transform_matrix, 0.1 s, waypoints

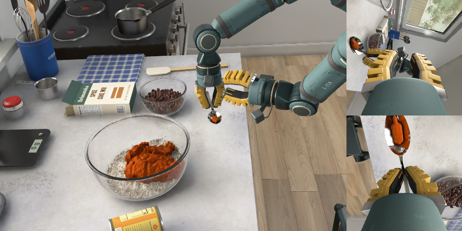R 669 -96 75, -2 17 -99, 98 17 0, 4. L 618 8 194, 93 -36 0, 2 6 100, 28. Camera 635 1008 813, 11 -81 -57, -99 -7 -8
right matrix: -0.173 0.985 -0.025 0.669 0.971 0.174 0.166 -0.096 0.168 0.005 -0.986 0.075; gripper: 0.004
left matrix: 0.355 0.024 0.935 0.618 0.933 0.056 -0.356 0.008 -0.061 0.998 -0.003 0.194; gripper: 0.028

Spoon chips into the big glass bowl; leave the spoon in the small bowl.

right matrix: -0.518 0.851 -0.086 0.673 0.839 0.525 0.142 -0.099 0.166 0.001 -0.986 0.103; gripper: 0.000
left gripper: 0.027
